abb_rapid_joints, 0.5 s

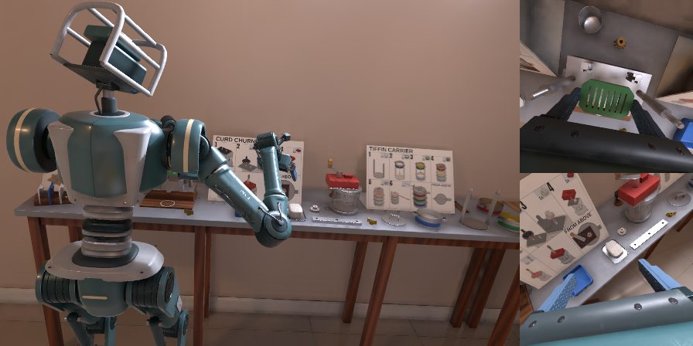R joints -32 45 61 140 -128 92 30, 310 -502 232, 61 -31 -73, -47 -88 -1, 110. L joints 80 1 -81 66 -110 91 65, 530 -48 135, 13 0 -99, 1 -100 0, 87. Torso joints 403. Base. Camera -921 -374 690, 94 -4 -35, -1 -100 8
T_ROB_R: MoveAbsJ [-32.5,45.1,61.3,139.8,-128.1,92.1,29.8], vmax, fine, tool0;
T_ROB_R: g_MoveTo 110.0;
T_ROB_L: MoveAbsJ [79.7,0.7,-81.0,66.3,-109.8,90.7,64.5], vmax, fine, tool0;
T_ROB_L: g_MoveTo 87.3;
Set_torso [403.1];
Set_base [0.0,0.0,0.0];

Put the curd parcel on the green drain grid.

T_ROB_R: MoveAbsJ [-24.1,58.5,38.9,127.6,-140.7,95.1,57.0], vmax, fine, tool0;
T_ROB_L: MoveAbsJ [79.7,0.7,-81.0,66.3,-109.7,90.7,64.5], vmax, fine, tool0;
T_ROB_L: g_MoveTo 78.0;
Set_base [0.0,-0.2,0.0];
